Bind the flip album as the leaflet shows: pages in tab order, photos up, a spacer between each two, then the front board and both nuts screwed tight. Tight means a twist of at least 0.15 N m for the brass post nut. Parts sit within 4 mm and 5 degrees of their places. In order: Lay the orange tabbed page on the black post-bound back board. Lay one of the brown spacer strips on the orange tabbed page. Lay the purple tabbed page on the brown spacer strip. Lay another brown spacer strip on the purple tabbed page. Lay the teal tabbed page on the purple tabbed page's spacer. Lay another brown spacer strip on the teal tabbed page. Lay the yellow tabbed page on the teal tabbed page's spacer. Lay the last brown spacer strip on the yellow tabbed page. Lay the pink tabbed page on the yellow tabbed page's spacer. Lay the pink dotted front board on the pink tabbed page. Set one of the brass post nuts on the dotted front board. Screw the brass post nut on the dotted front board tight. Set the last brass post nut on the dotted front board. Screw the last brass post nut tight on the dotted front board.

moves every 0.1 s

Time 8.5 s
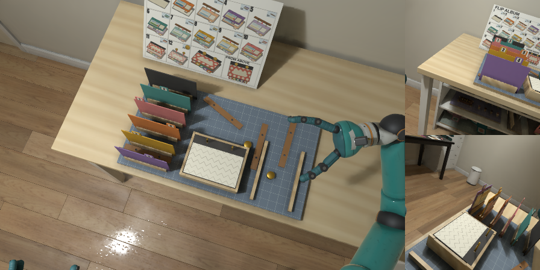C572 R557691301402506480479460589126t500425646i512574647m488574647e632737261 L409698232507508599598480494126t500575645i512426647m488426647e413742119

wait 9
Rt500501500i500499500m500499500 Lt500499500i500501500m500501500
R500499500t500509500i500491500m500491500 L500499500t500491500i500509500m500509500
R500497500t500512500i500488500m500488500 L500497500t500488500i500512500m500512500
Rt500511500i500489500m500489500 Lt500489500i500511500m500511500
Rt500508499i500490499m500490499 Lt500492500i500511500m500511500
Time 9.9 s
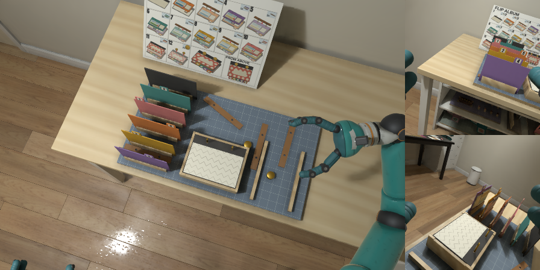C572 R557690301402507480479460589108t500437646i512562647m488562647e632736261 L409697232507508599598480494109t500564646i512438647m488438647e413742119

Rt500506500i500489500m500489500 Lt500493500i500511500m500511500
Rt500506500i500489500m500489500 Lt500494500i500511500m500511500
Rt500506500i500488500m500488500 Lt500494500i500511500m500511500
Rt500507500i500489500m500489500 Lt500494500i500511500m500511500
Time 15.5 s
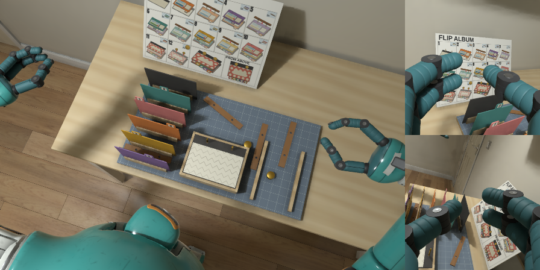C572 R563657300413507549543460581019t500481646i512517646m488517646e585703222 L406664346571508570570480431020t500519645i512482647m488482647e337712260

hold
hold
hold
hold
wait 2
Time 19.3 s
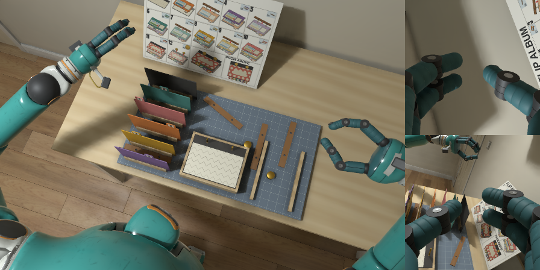C572 R563657299413507549543460581019t500481646i512517646m488517646e585703222 L452666368577493563477589538020t500519645i512482647m488482647e350701294

L523536492453508493500e507487516
L522534486454507495500e507486516
L520529481456506497500e507486515
L518525477459505498500e508488513
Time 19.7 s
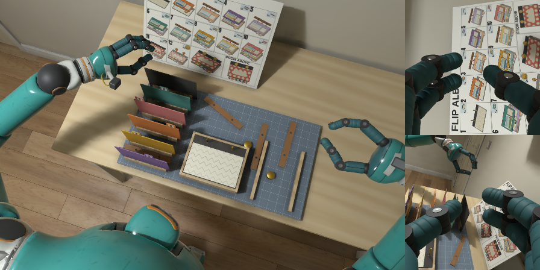C572 R563657299413507549543460581019t500481646i512517646m488517646e585703222 L463684362586528543487593466020t500519645i512482647m488482647e354697301

L515521474461504500500e508488512
L512517472464504502500e507489511
L509513472466504503500e507490510
L507510473469504503500e507491509
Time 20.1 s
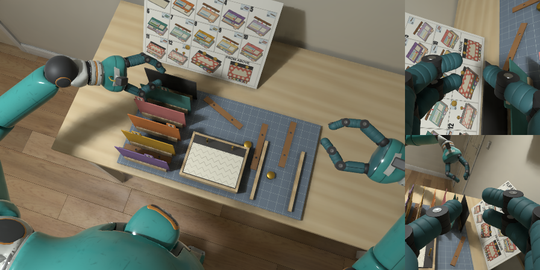C572 R563657299413506549543460581019t500481646i512517646m488517646e585703222 L469693349587547516482561423020t500519645i512482647m488482647e357692305

L505506474472504504500e506491509
L503504475475504504500e505491508
L502501477478503504500
L501499480481503504500
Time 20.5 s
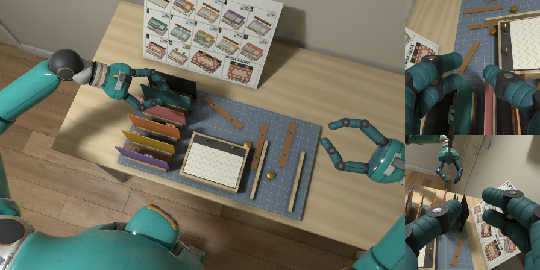C572 R563657299413506549543460581019t500481646i512517646m488517646e585703222 L470695338584554492474526407020t500519645i512482647m488482647e359688308

L500499482484503504500
L499499486486502504500e502493504
L499498489489501503500
L499499492493501502500
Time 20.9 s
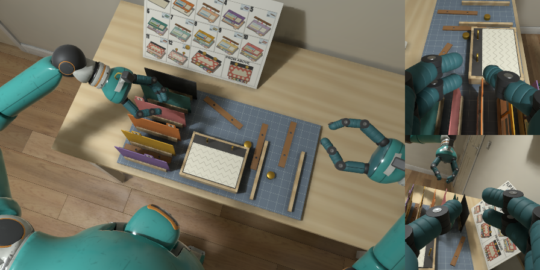C572 R563657299413507549543460581019t500481646i512517646m488517646e585703222 L470694332580556479471506405020t500519645i512482647m488482647e360686310

L500499495496501501500
L500499498498501501500
L500500499
hold
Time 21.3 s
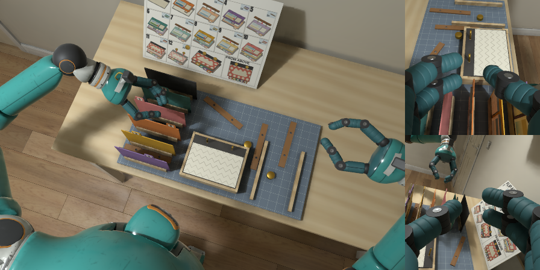C572 R563657299413506549543460581019t500481646i512517646m488517646e585703222 L469694330579556475470500405020t500519645i512482647m488482647e361686310

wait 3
R500501501500501500500
R501502503499502499500
R502503506499503498500
R502504508498505497500
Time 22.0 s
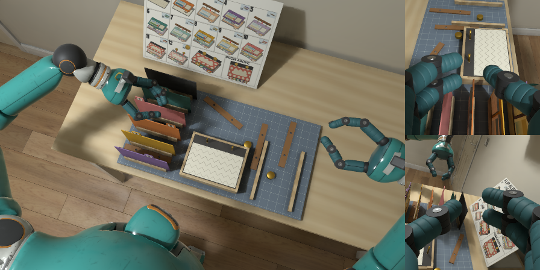C572 R563658301415508552545460580019t500481646i512517646m488517646e585702222 L469694330579556475469500405020t500519645i512482647m488482647e361686310

R503506510498506496500
R504508512498508495500
R506509514497509494500
R508509515497511493500e501498499
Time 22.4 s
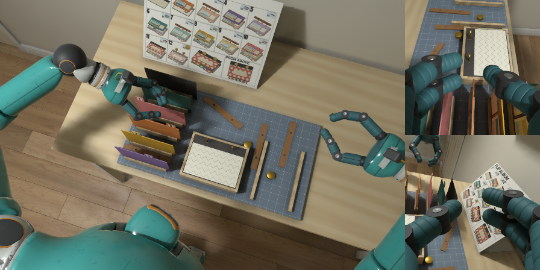C572 R565661305421515559550460577019t500481646i512517646m488517646e586701221 L469694330579556475469500405020t500519645i512482647m488482647e361686310

R509509517498512492500
R511510518499513491500
R514510518499514490500
R516509518500515489500
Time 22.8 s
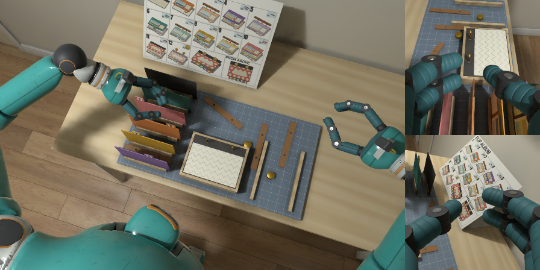C572 R570665314437527573558454567019t500481646i512517646m488517646e587700220 L469694330579556475469500405020t500519645i512482647m488482647e361686310

R518507518501516488500
R520506517502517486500e503497496
R523503516503517485500
R524500515504517484500
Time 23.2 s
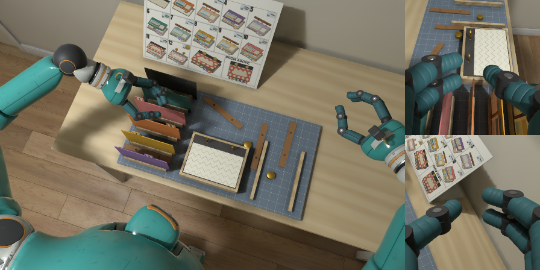C572 R580668322463535586562440551019t500481646i512517646m488517646e588698218 L469694330579556475469500405020t500519645i512482647m488482647e361686311

R524494513506517483500
R523490511508516482500
R522485510510515480500e503493493
R520480509511514479500e504492493
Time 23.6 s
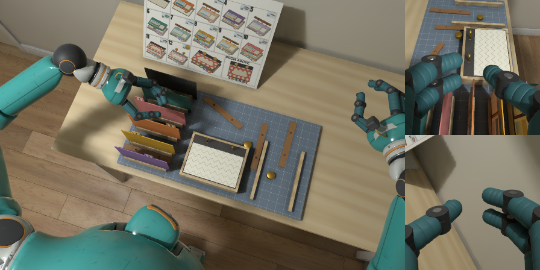C572 R590664328494530595553420528019t500481646i512517646m488517646e590696216 L469694330579556475469500405020t500519645i512482647m488482647e361686311

R517474508513513478500e504492495
R513470507514511476500e503494497 L500501500499500500500
R508463506516509475500e503492498
R501460504517507474500e503492499
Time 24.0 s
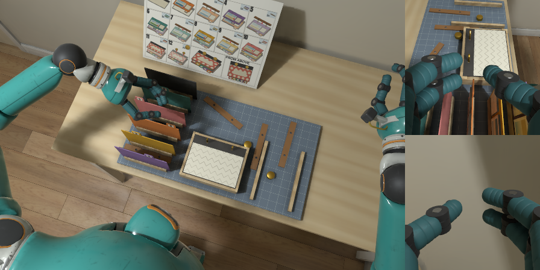C572 R597650331517507598524403502019t500481646i512517646m488517646e591692214 L469694330579556475469500405020t500519645i512482647m488482647e361686310

R493460503517505472500e503493500
R484459501517503470500e502493501
R476460499516501470500e502492500
R468465497515498469500e502492500
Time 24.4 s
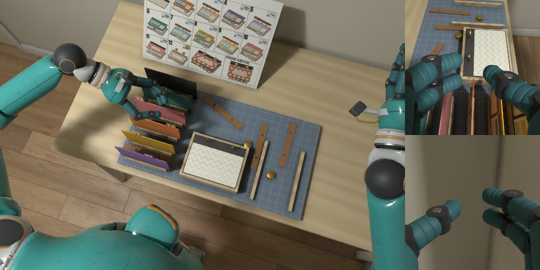C572 R590632331518474595481404478019t500481646i512517646m488517646e592688214 L469694330579556475469500405020t500519645i512482647m488482647e361686310

R460472496514496467500e503493500
R453479495512495466500e503492500
R447486494511494466500e502491500
R444493493510493465500e502490499
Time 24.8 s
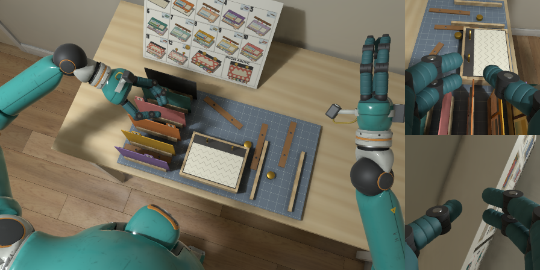C572 R573623329497455589445426461019t500481646i512517646m488517646e594684214 L470694330579556474469500405020t500519645i512482647m488482647e361686311

R443506493507492465500e502491499
R444517494504491464500e502492499
R447524493503491464500
R451532493502492464500e502491499
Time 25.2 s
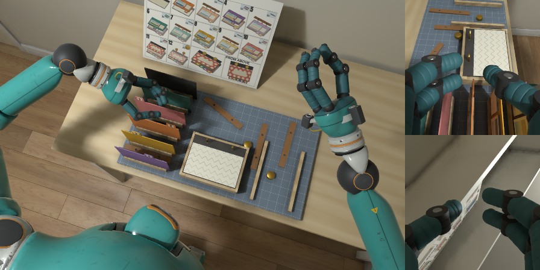C572 R545628326458460582421472446019t500481646i512517646m488517646e594680214 L469694330579556475469500405020t500519645i512482647m488482647e361686310

R457540493500493465500e502491498
R465546494498494465500e502491498
R473550494497495465500e502491498
R481553495495496466500e502491499
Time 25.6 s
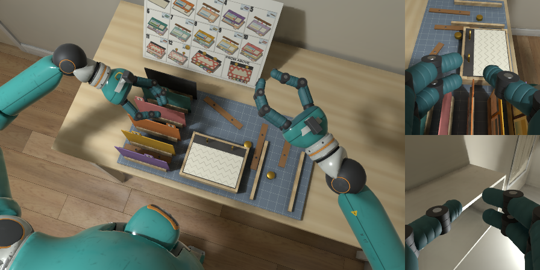C572 R529645323439485578421509440019t500481646i512517646m488517646e595677213 L469694330579556474469500405020t500519645i512482647m488482647e361686310

R489553495495497467500e502491498
R497552496495498468500e501491499
R504551496495499469500e501492499
R511547496495501470500e501491498
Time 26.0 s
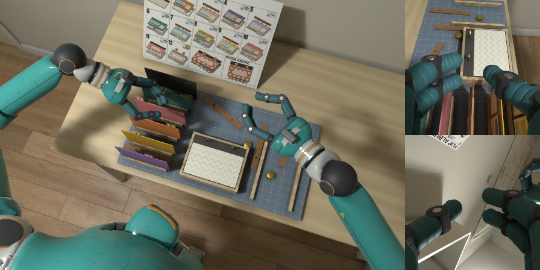C572 R526672321439525575438543435019t500481646i512517646m488517646e596673212 L469694330579556475469500405020t500519645i512482647m488482647e361686310

R516543497495502471500e501492499
R521537497496503473500e501492498
R524534497496504475500e501493498
R526529497496505476500e501493499
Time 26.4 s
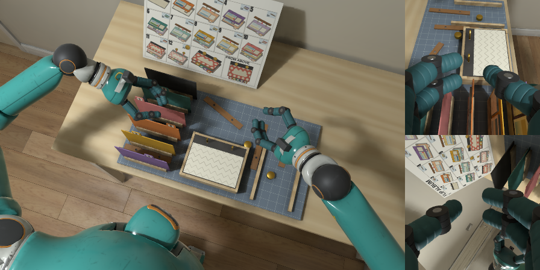C572 R535690320458551575456561434019t500481646i512517646m488517646e596670211 L469694330579556474469500405020t500519645i512482647m488482647e361686311

R527522498497505478500
R527519498498505479500
R526515498498505481500
R526511498498505483500
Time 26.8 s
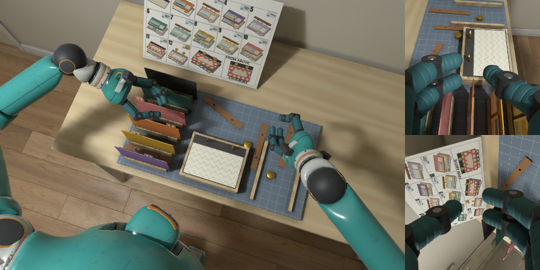C572 R547699319481563575472570434019t500481646i512517646m488517646e597668210 L469694330579556475469500405020t500519645i512482647m488482647e361686311

R524508498499505484500
R522506497500505486500
R520504498500504488500
R517502498500504490500
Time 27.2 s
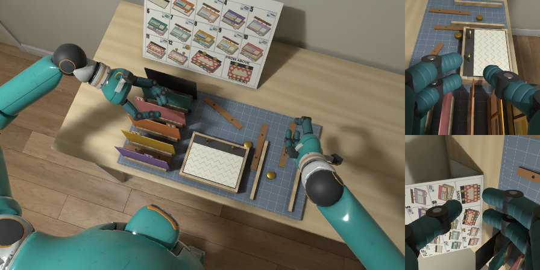C572 R558702318500565576483575436019t500481646i512517646m488517646e597667210 L469694330579556475469500405020t500519645i512482647m488482647e361686311

R514501499500503491500
R511501499500503493500
R509500499500502495500e500496499
R506500499500501496500e500495499
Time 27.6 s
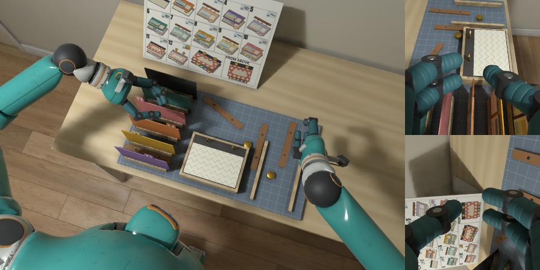C572 R563702318510565576488576436019t500481646i512517646m488517646e597666210 L469694330579556475469500405020t500519645i512482647m488482647e361686311

hold
hold
R500500500
hold
hold
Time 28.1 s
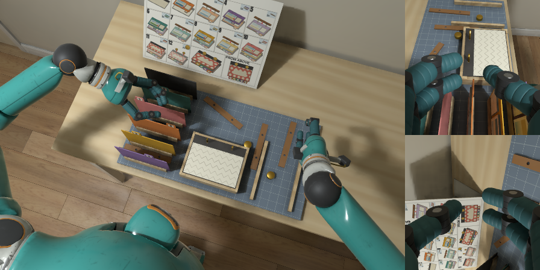C572 R564702317512564576490576436019t500481646i512517646m488517646e597665209 L469694330579556474469500405020t500519645i512482647m488482647e361686310

L500508499
L500518499
L501530498500500499500
L501536497
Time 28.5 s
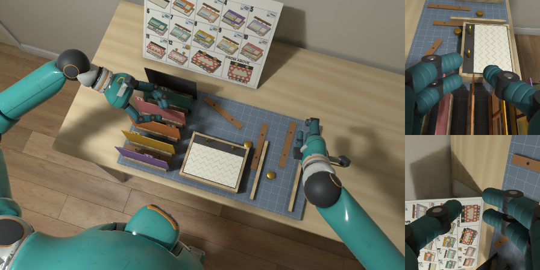C572 R564702317512565575490576436019t500481646i512517646m488517646e597665209 L470699329579556475469500405020t500519645i512482647m488482647e361690309

L500532497
L500520498
L500510499501500500500
hold
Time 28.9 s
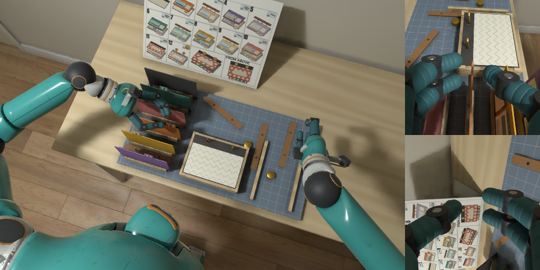C572 R564702317512565576490576436019t500481646i512517646m488517646e597665209 L470711328580555475469501405020t500519645i512482647m488482647e360695306

hold
hold
L501502500
L503506499
L505512498
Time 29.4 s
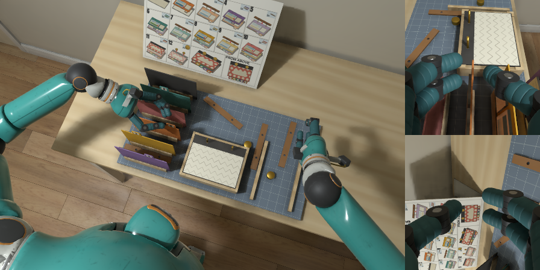C572 R564702317512565575490576436019t500481646i512517646m488517646e597665209 L470712328579555475469501405020t500519645i512482647m488482647e360696306

L506516498
L507517498
L506515498
L505512499
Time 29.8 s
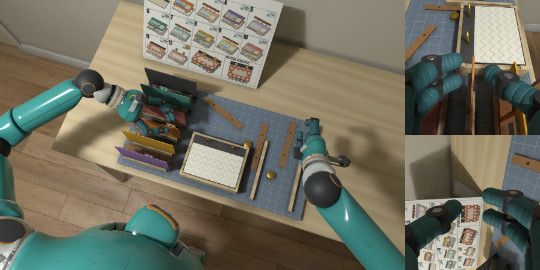C572 R564702317512565575490576436019t500481646i512517646m488517646e597665209 L473719327580555475469501405020t500519645i512482647m488482647e362699305

L503507499
L502503499
hold
L500500500
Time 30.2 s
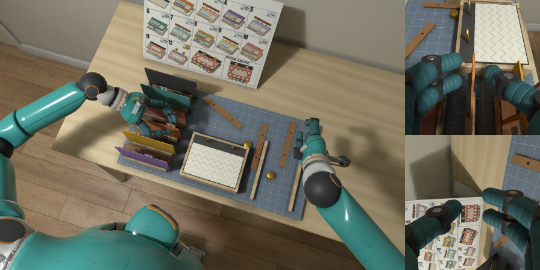C572 R564702317512565576490576436019t500481646i512517646m488517646e597665209 L474721327580555475469501405020t500519645i512482647m488482647e363700305

hold
Lt500497500i500504500m500504500
Lt500496500i500505500m500505500
Li500505500m500505500
Lt500496501i500505500m500505500
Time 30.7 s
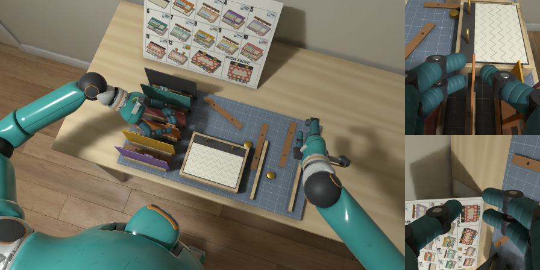C572 R564702317512565575490576436019t500481646i512517646m488517646e597665209 L474721327580555475469501405012t500516645i512486647m488486647e363700305

Lt500496501i500505500m500505500
Lt500496500i500505500m500505500
Lt500494500i500505500m500505500
Lt500494500i500505500m500505500
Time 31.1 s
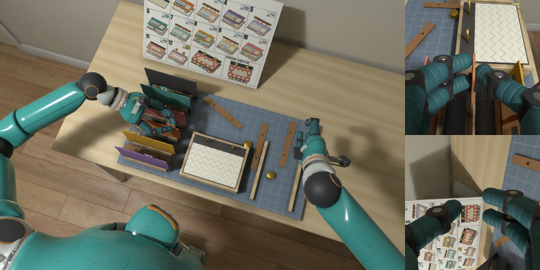C572 R564702317512565575490576436019t500481646i512517646m488517646e597665209 L474721327580555475469501405000t500510646i512492647m488492647e363700305

Lt500495500i500504500m500504500
Lt500495497i500505498m500505498
Lt500485491i500512493m500512493
Lt500476485i500519489m500519489
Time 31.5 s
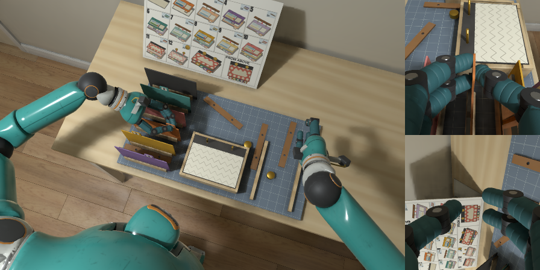C572 R564702317512565575490576436019t500481646i512517646m488517646e597665209 L474721327580555475469501405000t500508645i512494646m488495646e363700305

Lt500475484i500520489m500519489
R499501501500501500500 L500499500t500475485m500519490
R494505504498502501500 L500495500
R488511508495504502500 L500489500
R478521515491506505500 L503480500500500499500
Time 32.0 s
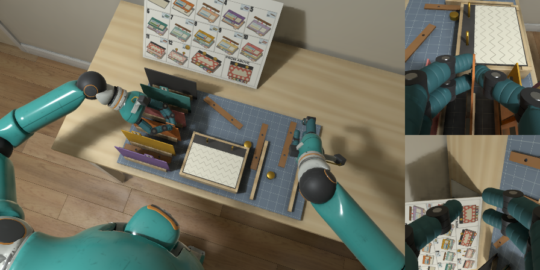C572 R562703318513566574488575435019t500481646i512517646m488517646e596669215 L474720327580555475469501405000t500507645i512494646m488495646e363699305

R469529521488508506500 L508474498
R465532524486510506500 L519472495501500500500
R464532524485510507500 L530472491502500500500e520486518
R466531522485510507500 L539472488503500499500
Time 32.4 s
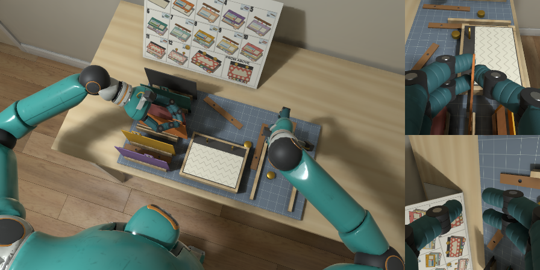C572 R547718328514582556471558424019t500481646i512517646m488517646e587683239 L482707325580555476469503405000t500507645i512494646m488495646e368694311

R469528520486510507500 L543472487503500499500
R474523517486510507500 L544473486503499499500
R480519514486510507500 L543474486504499499500
R485515511486510506500 L539478485505500498500
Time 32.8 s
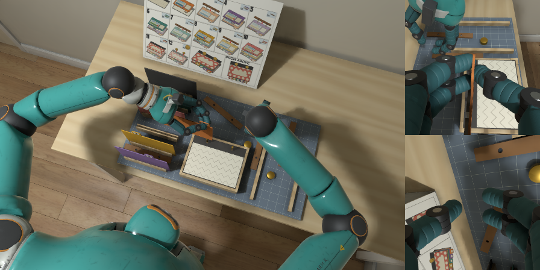C572 R537727335512592537456539419019t500481646i512517646m488517646e575688257 L498697319581555478470507405000t500507645i512494646m488495646e384689319

R488511509486510507500 L534483485507500498500
R489510509486510507500 L526491484510499497500
R489510509486510506500 L519498483512499495500
R487510510488508506500 L512506483515499494500
